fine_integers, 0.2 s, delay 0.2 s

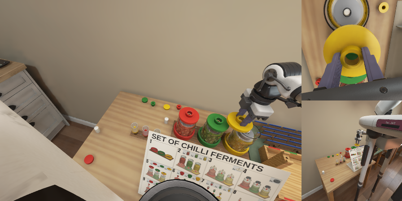R 703 -120 226, 1 1 -100, -92 -40 -1, 34. Base. Camera 239 41 670, 59 35 -72, 51 -86 0
70254,-11992,22570,-26237,17144,-30,3447,0,0,0

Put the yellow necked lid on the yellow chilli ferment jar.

72334,-17755,20188,-26250,17167,-116,35,-17,-8,-1
